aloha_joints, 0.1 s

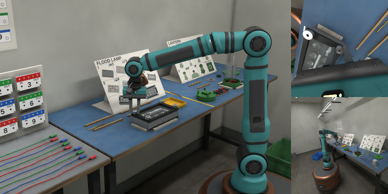R joints -36 0 109 0 71 86, 537 341 74, 0 0 -100, 77 64 0, 24. Base. Camera -512 1446 730, 62 -70 -36, -75 -66 1
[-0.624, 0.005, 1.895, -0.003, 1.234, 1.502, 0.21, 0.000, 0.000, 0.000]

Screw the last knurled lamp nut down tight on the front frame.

[-0.625, 0.005, 1.894, -0.005, 1.239, 2.175, 0.00, 0.000, 0.000, 0.000]
